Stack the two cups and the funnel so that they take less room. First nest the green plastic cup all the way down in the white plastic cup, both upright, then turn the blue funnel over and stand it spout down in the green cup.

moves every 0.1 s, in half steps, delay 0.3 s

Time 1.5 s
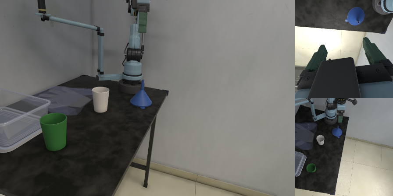C523 R495513458505600495502505600094

hold
R489510485498498505500
R473528462497494512500
R457542440496490521500
R446550425496488526500
R442552416495486528500
R441552412495486528500
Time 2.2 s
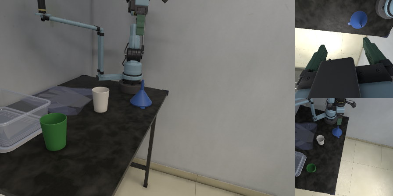C523 R491517453499600494499506600094

R440548411493486529500
R439548409493486529500
R439546409493486529500
R441546408493486529500
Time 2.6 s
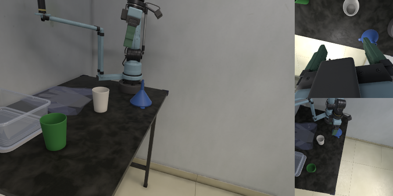C523 R480527436481598490488508599094

R441546408493486529500
R442546410495486528500
R442546412494486527500
R442548410492486527500
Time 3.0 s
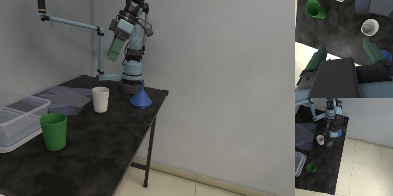C523 R467537417463591483477509597094

R442550412493486529500
R443552413493486529500
R443556418493484529500
R445560423492486527500
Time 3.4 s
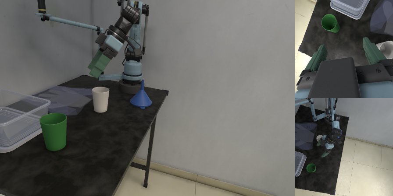C523 R457546402450584477468507594094

R450560434493488525500
R457558446494488522500
R463552459496490517500
R470548471498494510500
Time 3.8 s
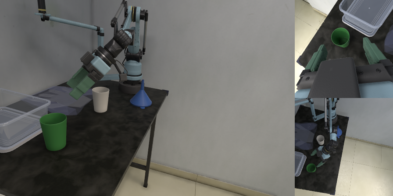C523 R444558384436570467457503590094

R482534484498498505500
R492518492
R499504498500500500500
R500500500
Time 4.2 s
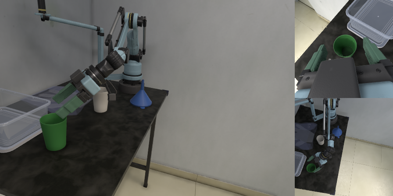C523 R437568377432562462452500588094

hold
R499504498
R494518496
R486532493
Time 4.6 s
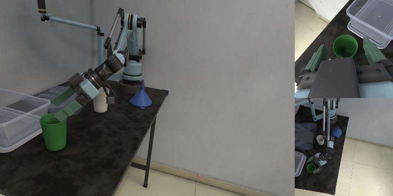C523 R436570376431562462451500587094

R483538492
R486534493
R489528494
R491522495
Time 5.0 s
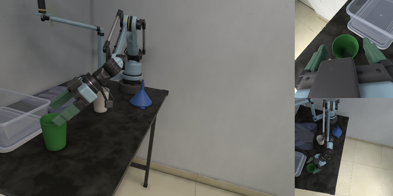C523 R435574375431562462451500587094

R494512496
R499504498
R500500500
hold
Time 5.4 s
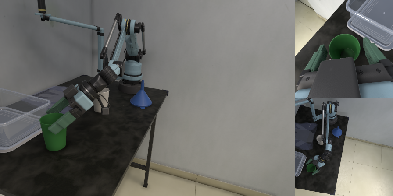C523 R433579374431562462451500587094

R500500500500500500466
hold
hold
hold
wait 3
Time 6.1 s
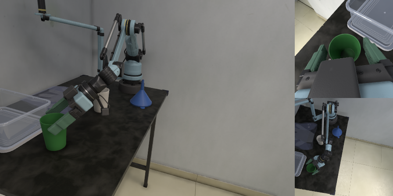C523 R432580373431562462451500587090

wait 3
R503466507
R505432517
R513410536
R518406553
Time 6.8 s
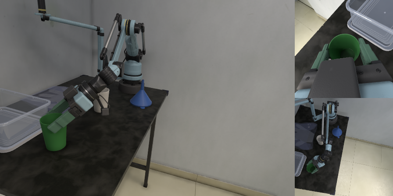C523 R432580373431562462451500587072

R526408570
R528418580500502500500
R529428588500504500500
R531434591501506502500
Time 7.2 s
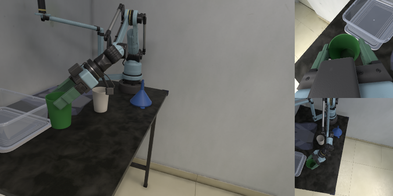C523 R435562382431562461451500587072

R533440597
R533448601500506500500
R532458606500506500500
R531468608500506500500
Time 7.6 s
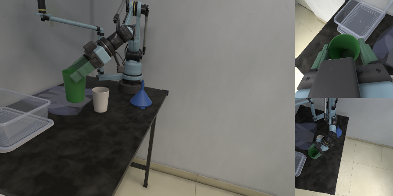C523 R442547399430562463453500588072

R530486609500506500500
R526506606500506500500
R519528594
R512544578502504499500
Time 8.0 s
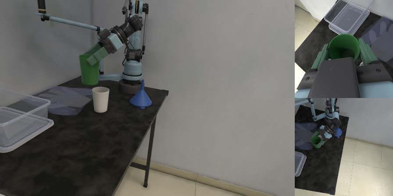C523 R448539418429561465456500590072

R506550554502504499500
R505548537
R503530518
R501512506
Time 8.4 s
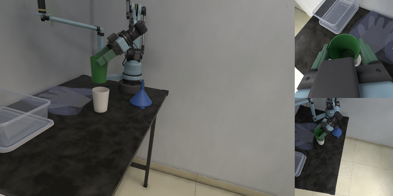C523 R452545439428562467458500591072

hold
hold
hold
R500526500
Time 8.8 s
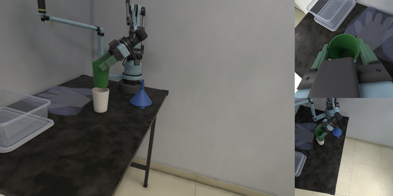C523 R452550442428562468459500591072

R500552500
R500566500
R500562500499500498500
R500552500
R500542500
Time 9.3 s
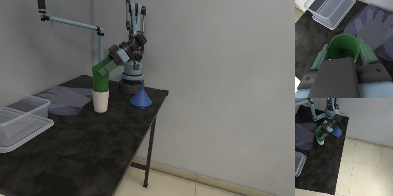C523 R452557442428561468459500591072

R500530500
R501520502
R501510502
R500504500
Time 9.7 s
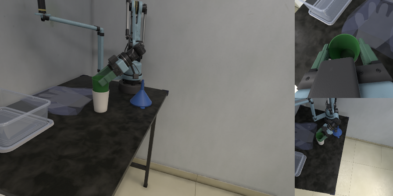C523 R452567442428562467459501591072

hold
hold
R500500500500500500500
hold
hold
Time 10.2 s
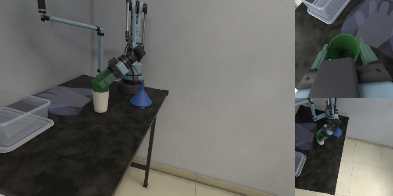C523 R452569442428562467459501591072

hold
R500500500500500500522
hold
hold
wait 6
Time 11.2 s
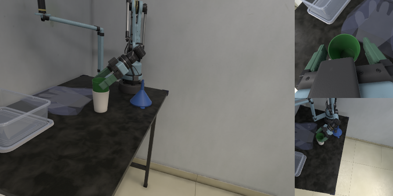C523 R452569442428562467459501591094

hold
R523482508
R550468515
R581468526
R599478532
R608484538
R608484543
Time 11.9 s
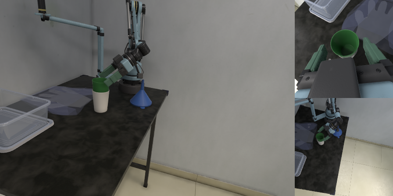C523 R459565444428562467459501591094

R603480547503498497500
R602474554505494491500
R595472564509490485500
R590476572513486479500
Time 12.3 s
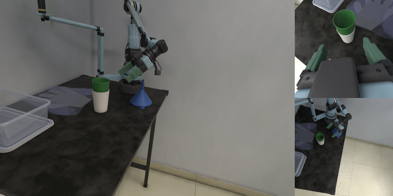C523 R480561452428562467459501591094

R578496580514484477500
R565518581514484477500
R545544570514486481500
R527562554511488484500
